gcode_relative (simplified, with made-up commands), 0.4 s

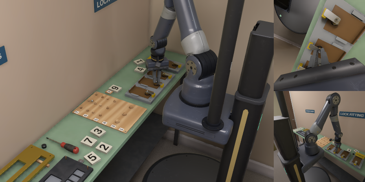R 328 -150 42, -1 0 -100, 74 67 0, 12. Base. Camera -260 1253 1008, 37 -74 -57, -89 -46 2

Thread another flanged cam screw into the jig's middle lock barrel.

G91 G1 X0.3 Y0.0 Z-0.3 A0.0 B0.0 C0.3 S0.0
